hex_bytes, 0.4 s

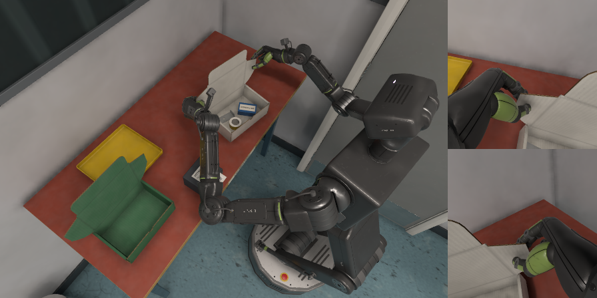R 159 910 990, -76 61 -22, -27 0 96, 11, tips 15 27 124, 24 53 125, 6 55 125, -10 40 66, -22 39 60. L -75 912 767, 25 61 75, 95 -1 -31, 2, tips 15 -36 124, 23 -51 125, 7 -56 126, -10 -40 66, -22 -39 60. Base. Camera 1969, 3 86 51, 100 -3 0

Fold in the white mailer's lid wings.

8067F77F6800800800FFF81B8EA7C07F27C67D97F47887CF8018047DE8067FF7E2800800800800800800FFF8117757C77EA8517DF8008577D48027FA7CA80A8007DA800800800
